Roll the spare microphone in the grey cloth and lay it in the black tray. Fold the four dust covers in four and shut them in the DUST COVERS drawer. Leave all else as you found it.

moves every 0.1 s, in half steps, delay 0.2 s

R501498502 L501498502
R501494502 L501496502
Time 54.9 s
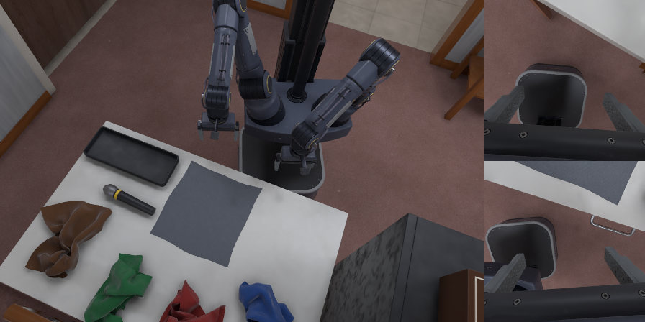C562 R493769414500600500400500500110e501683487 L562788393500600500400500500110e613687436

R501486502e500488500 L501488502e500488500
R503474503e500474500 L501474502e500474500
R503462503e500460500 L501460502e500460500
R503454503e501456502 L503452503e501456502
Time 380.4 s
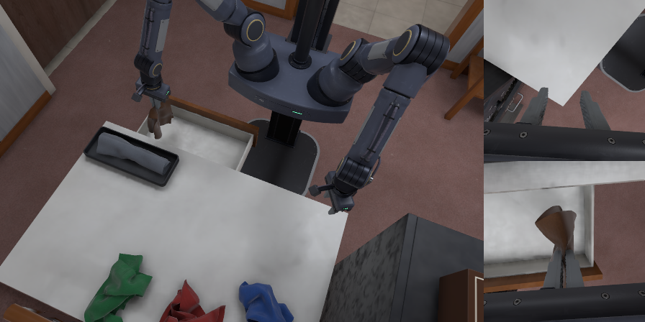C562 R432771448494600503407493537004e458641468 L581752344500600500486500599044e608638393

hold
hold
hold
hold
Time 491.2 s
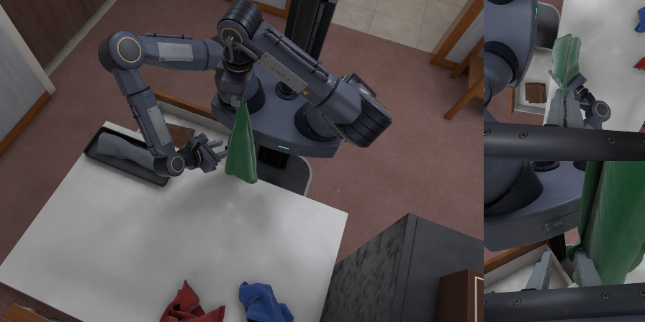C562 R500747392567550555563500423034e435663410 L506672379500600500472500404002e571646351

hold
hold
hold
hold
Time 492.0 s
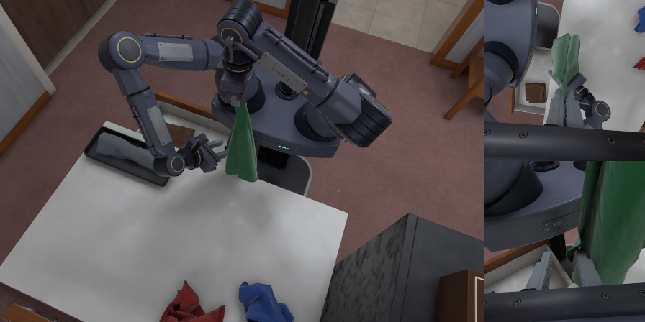C562 R500747392567550555563500423034e435663410 L506672379500600500472500404002e571646351

hold
hold
hold
hold
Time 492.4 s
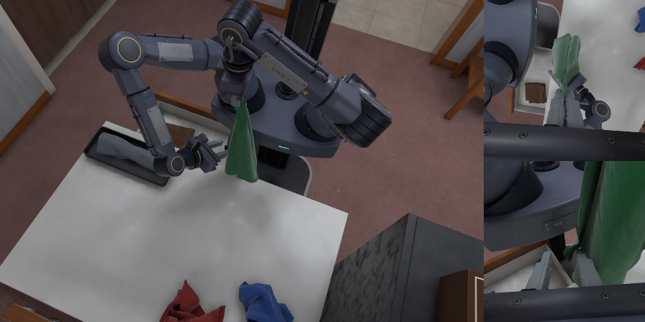C562 R500747392567550555563500423034e435663410 L506672379500600500472500404002e571646351

hold
hold
hold
R504498505500500500483
R505498507500500500466
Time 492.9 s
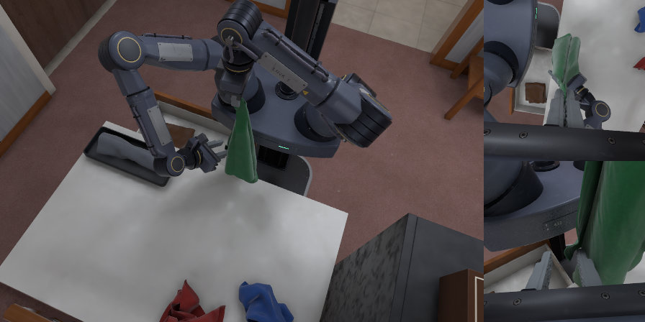C562 R500747392567550555563500423034e435663410 L506672379500600500472500404002e571646351

R506498509
R505500507
R504500505
hold
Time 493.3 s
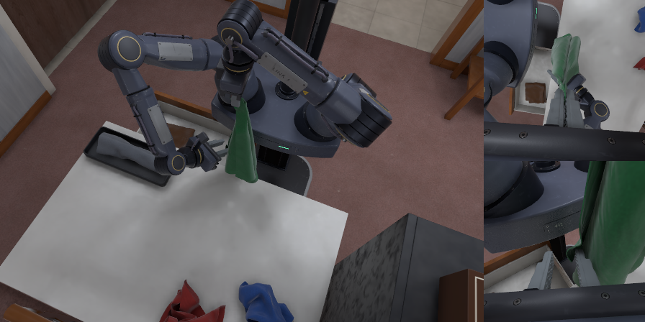C562 R501747393567550555563500423015e435663410 L506672379500600500472500404002e571646351

hold
R503498501
hold
hold
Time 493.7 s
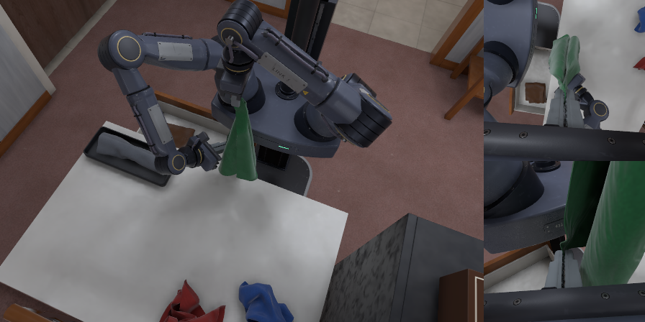C562 R501747393567550555563500423002e435663410 L506672379500600500472500404002e571646351

hold
hold
hold
hold
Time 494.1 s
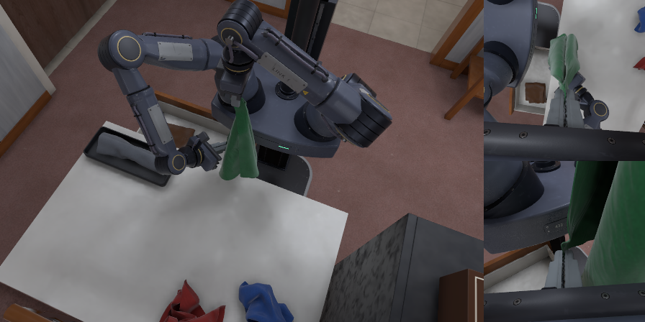C562 R501747393567550555563500423002e435663410 L506672379500600500472500404002e571646351

hold
hold
hold
hold
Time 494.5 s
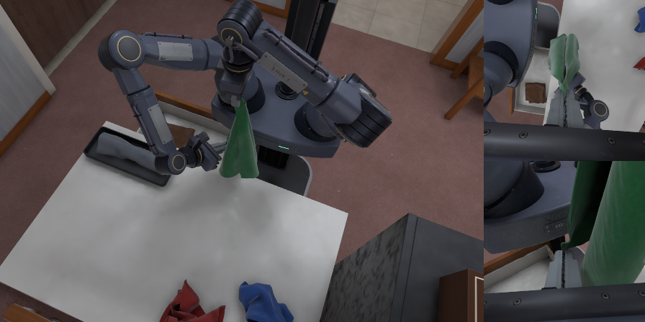C562 R501747393567550555563500423002e435663410 L506672379500600500472500404002e571646351

hold
hold
hold
hold
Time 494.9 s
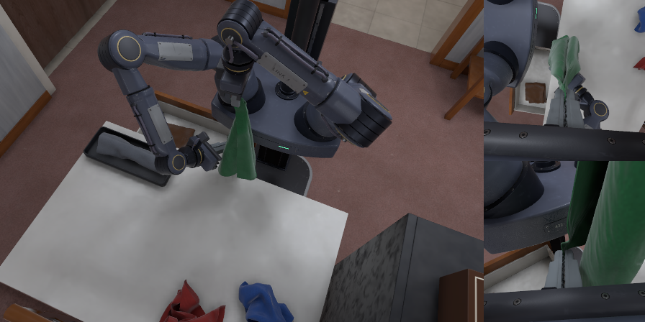C562 R501747393567550555563500423002e435663410 L506672379500600500472500404002e571646351

hold
hold
hold
hold
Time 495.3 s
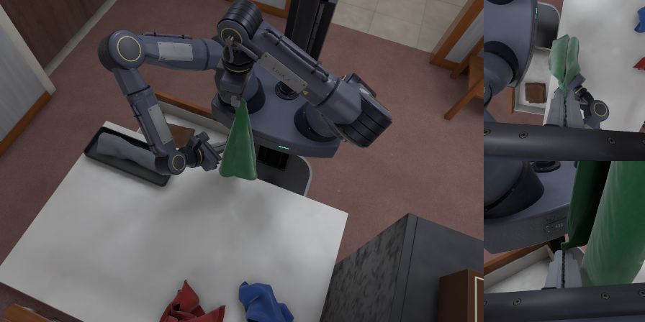C562 R501747393567550555563500423002e435663410 L506672379500600500472500404002e571646351

hold
hold
hold
hold
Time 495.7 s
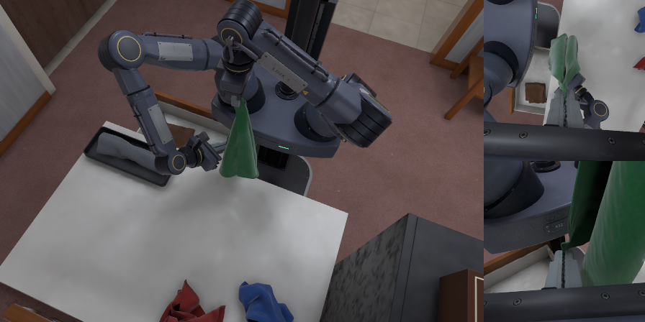C562 R501747393567550555563500423002e435663410 L506672379500600500472500404002e571646351

hold
hold
hold
hold
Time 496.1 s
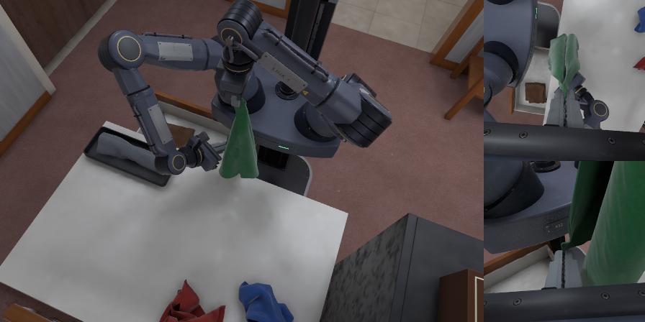C562 R501747393567550555563500423002e435663410 L506672379500600500472500404002e571646351

hold
hold
hold
hold
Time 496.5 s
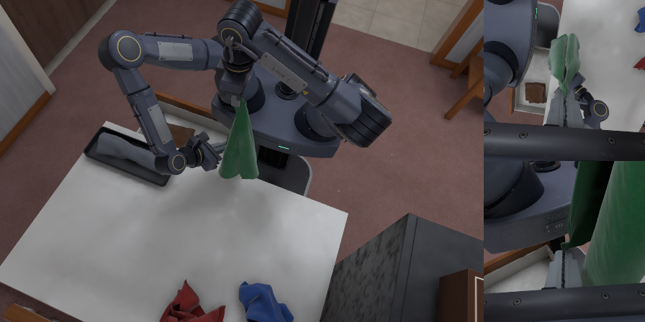C562 R501747393567550555563500423002e435663410 L506672379500600500472500404002e571646351

hold
hold
hold
hold
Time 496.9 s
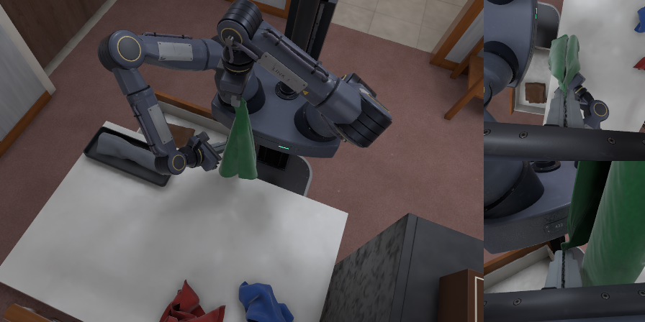C562 R501747393567550555563500423002e435663410 L506672379500600500472500404002e571646351

hold
hold
hold
hold
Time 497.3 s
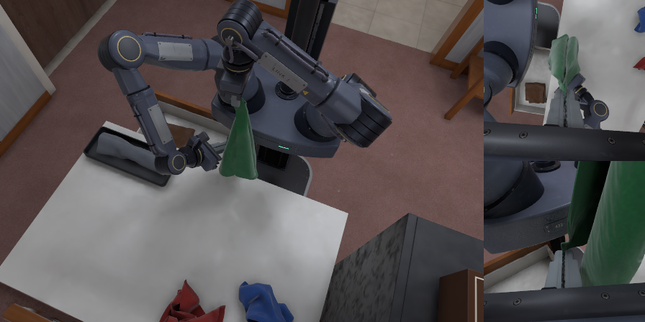C562 R501747393567550555563500423002e435663410 L506672379500600500472500404002e571646351

L503498501500498500500
R496496501497504503500 L507498497500488500500
R490490502496508506500 L512500493500476500500
R486488501495510509500 L518500491501468502500
R487488499495510509500 L518498491499468503500
R487488499497510508500 L518498491498468501500
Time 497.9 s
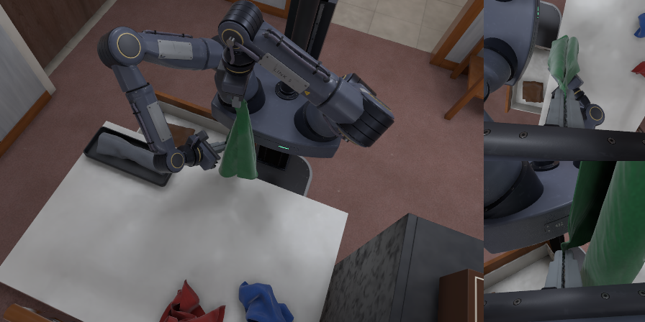C562 R499746393567553552561500420002e435659414 L507672378500600500483500401002e574645351

R487486501496510506500 L518500491500468500500e528484511
R487484501496510506500 L518500491502468499500e534478517
R489484500494510507500 L518498491500468500500e534478515
R490484497495510509500 L520498490500466500500
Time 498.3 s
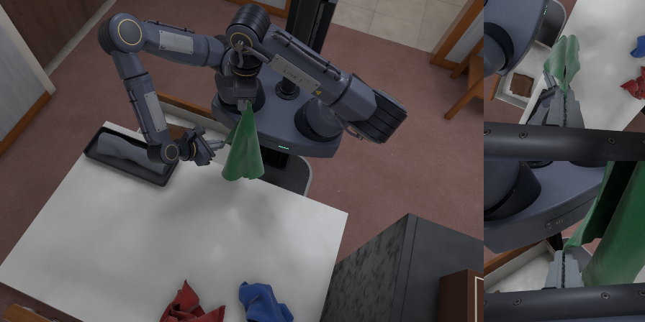C562 R496744393568558545555500416002e436654419 L510672376500600500506500400002e580642353

R490484497497510508500 L519500488500468500500
R492484497497508508500 L521500487500468500500
R495484498496510506500 L522500489500468500500
R497482497494510507500 L522500491500468500500
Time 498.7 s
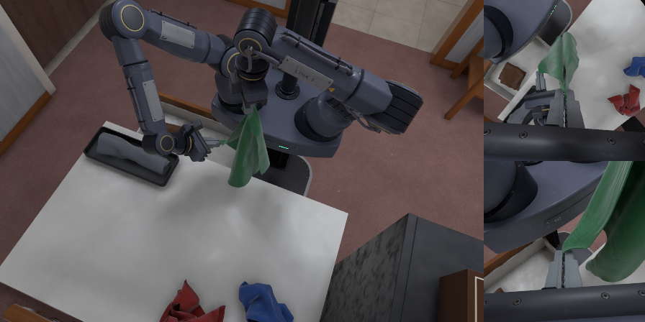C562 R493741392568563538549501413002e438649424 L514673373500600500529500404002e586639355

R497482497495510509500 L522500489500468500500
R498482494495512510500 L522500489500466500500e531484520
R500482494497514510500 L523500489498464501500e535476529
R500480494498514512500 L524500490498464501500e533478530
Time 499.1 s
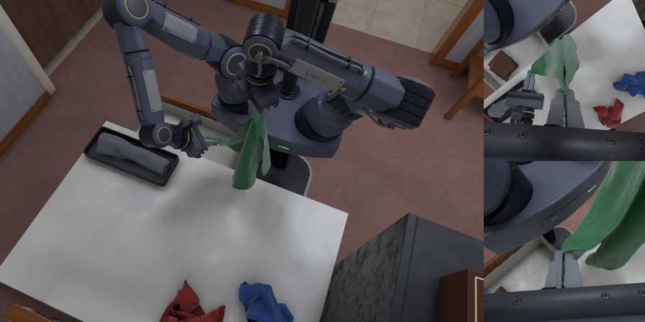C562 R492737391567568531543500410002e441643430 L518673371500600500550500413002e592636358

R500478494498514512500 L524502490500464500500
R500478494496514512500 L525504488500462500500
R498476494496514512500 L527504487500462500500
R498476494496514512500 L527504487500464500500
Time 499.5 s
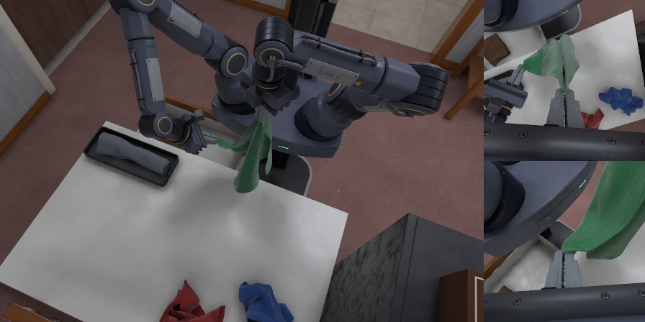C562 R492733390564573523533501406002e446638435 L522673368500600500571500429002e599633363

R498474494498516512500 L527504487500464500500
R500476494498516512500 L527504487500464500500
R498476494496514512500 L528504489500464500500
R498474494496514512500 L528506489500464500500
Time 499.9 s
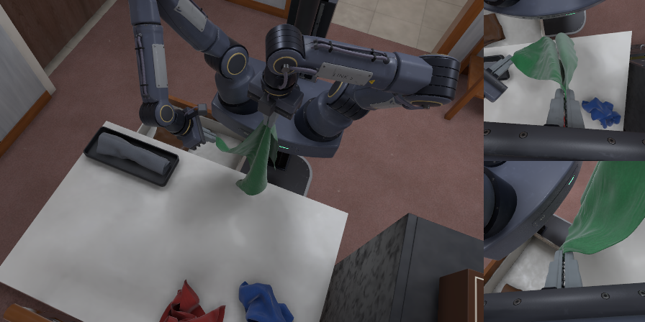C562 R491728388559579515523502403002e452632441 L527674365500600500586500450002e605631367

R498474494498514512500 L528506489500464500500
R498474494498514512500 L527508487500462500500
R498476494495514510500 L526506490500466500500
R499484498 L517504495500478500500
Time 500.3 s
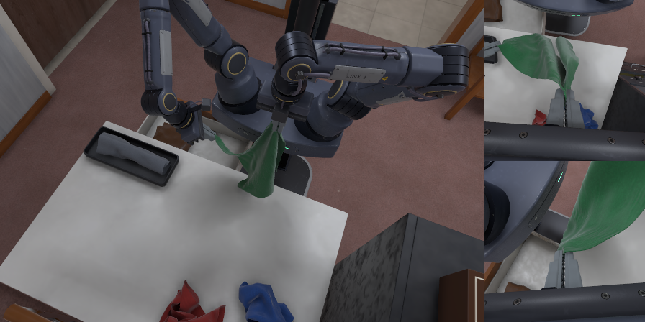C562 R490724387553584508513502401002e459628446 L533676363500600500597500474002e610629373

R500494500499504503500
hold
hold
hold
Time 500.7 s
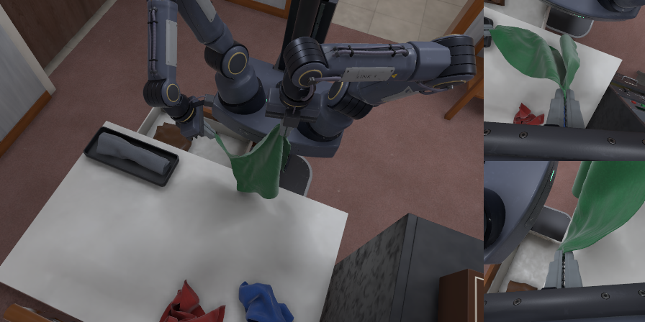C562 R490721386550586504507500400002e461627449 L535677361500600500599500487002e612628375

L501498504
R501498504 L501498504
L500496504
hold
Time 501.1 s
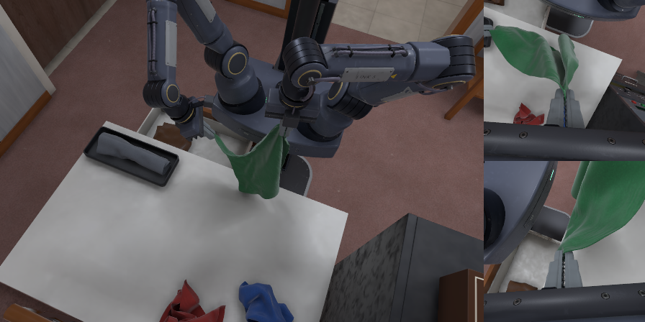C562 R490721386550586504507500400002e461626449 L535677361500600500599500487002e612628375

L501498504
R501500502
hold
hold
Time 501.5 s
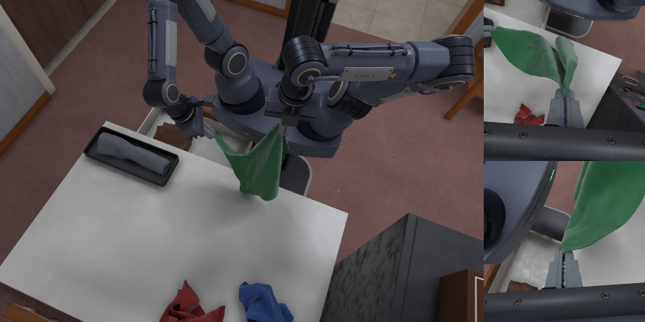C562 R490721386550586504507500400002e461626449 L535676362500600500599500487002e612628375

hold
hold
R501498502
R500492500499504503500 L506500500500492500500
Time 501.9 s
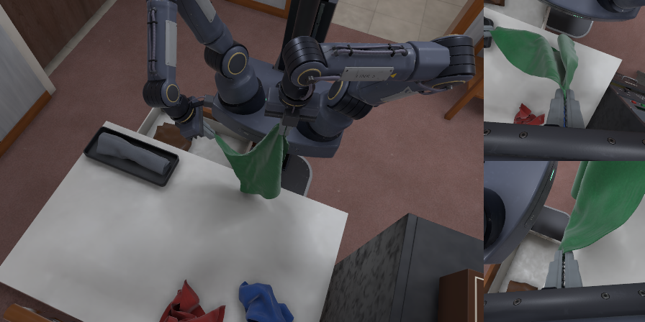C562 R490721386550586504507500400002e461626449 L535676362500600500599500487002e612628375

R499484498498508507500 L516504496500478500500
R499478496498512512500 L525506492500468500500
R498474494499512513500 L527508492500466500500
R500474494501512513500 L526510490500466500500
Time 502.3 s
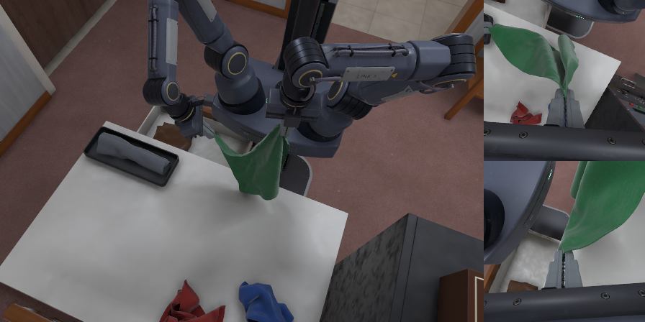C562 R489719386548588502504500400002e464625451 L537677361500600500600500497002e614627378

R502474493501512514500 L526512490500466500500
R502472493501512514500 L526512490500466500500
R503472492501512513500 L525510492498466501500
R503472492503512512500 L525512492498466501500
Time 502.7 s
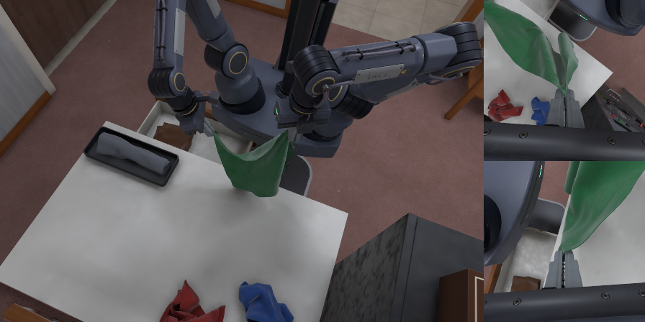C562 R489714384539592498495500400002e469624455 L542680358500600500598500521002e617626384

R505474491503512512500 L525514492500466500500
R505474491503512514500 L527516492500468500500
R505474491501512514500 L525514492500468500500
R505474491501512513500 L525514492500466500500
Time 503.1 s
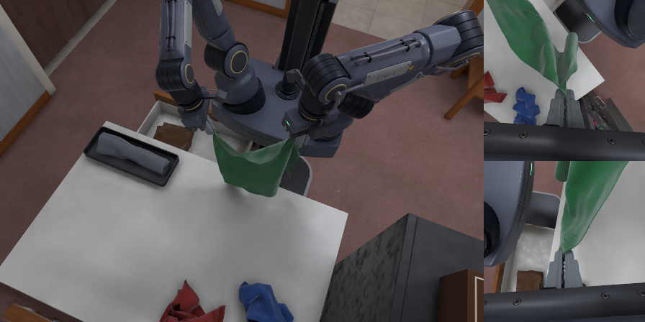C562 R490709382530595497486501401002e470623456 L547682356500600500590500543002e618624390

R507474491501512513500 L523514493500466500500
R508478493503512512500 L523514493500466500500
R506478493501512513500 L523512493500466500500
R505480496501510513500 L521512494500470500500
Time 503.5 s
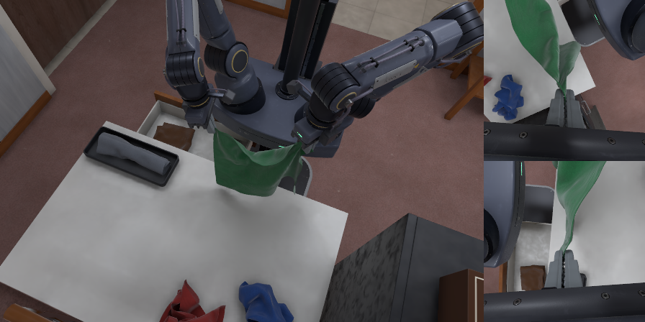C562 R491703380521598496478500402002e471623457 L552686354500600500577500563002e619624394

R505480496503508512500 L522512496500474500500
R507482495504506509500 L522512496500478500500
R507482497503506507500 L519510495500478500500
R507482497503506507500 L519510495500478500500
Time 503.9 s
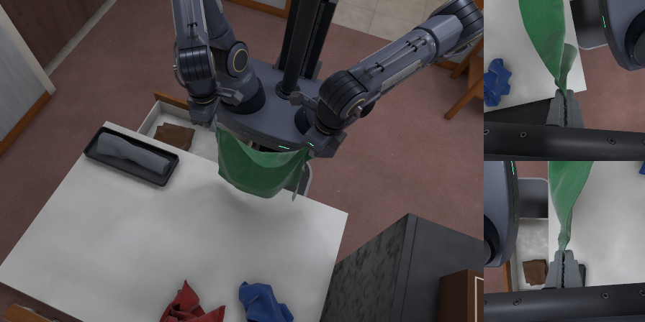C562 R492700378512599496471500404002e470623455 L556688353500600500563500578002e620623398

R507484497501506508500 L519510495500478500500
R506486498501506508500 L519510495498478501500
R506486498503506507500 L518510497500478500500
R507486497504506509500 L518512497500478500500
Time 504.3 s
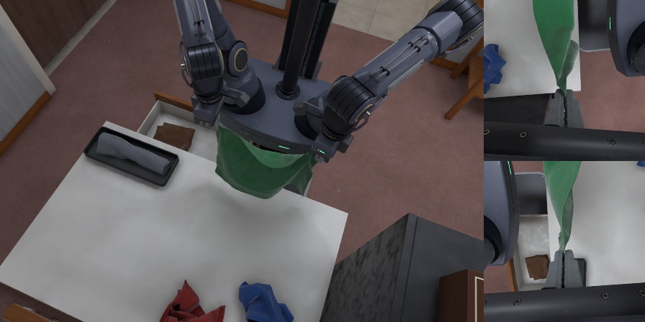C562 R493696377506600497468499405002e469623453 L560691351500600500550500587002e620623401

R507486497504506509500 L517512495500480500500
R506490498 L514508497500484500500
R503496501501502504500
hold
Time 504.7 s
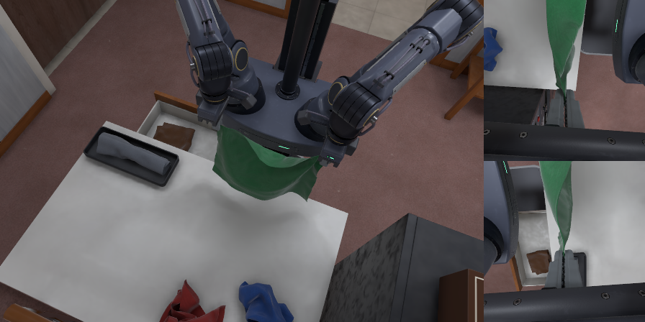C562 R494694376500600499463500407002e467624449 L563693350499600500537500593002e620622403

hold
hold
hold
hold
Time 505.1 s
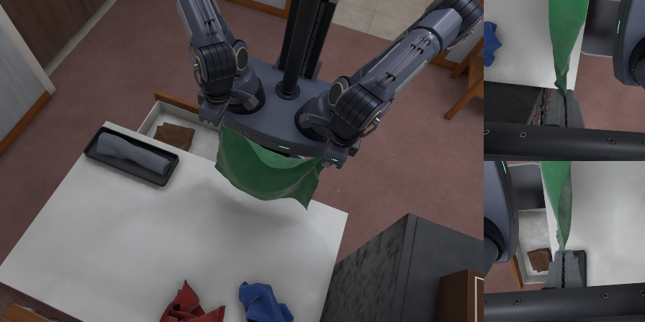C562 R494694376499600500463500407002e467624449 L564694350500600500535500594002e620622403

L500500500
hold
hold
hold
